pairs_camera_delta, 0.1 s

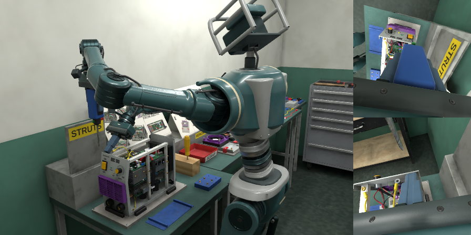R -268 126 1182, -44 79 -43, -81 -14 57, 0. L -294 -38 1098, 2 96 26, -81 -14 57, 43. Base. Camera 1480, -2 -97 -26

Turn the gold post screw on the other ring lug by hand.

R: position x=+4 y=-5 z=+2 rotation rx=+0.1 ry=+0.1 rz=+0.1 grip=+1 | L: position x=+0 y=-1 z=+0 grip=-10 | base forward=+0 left=+0 turn_left=+0.0
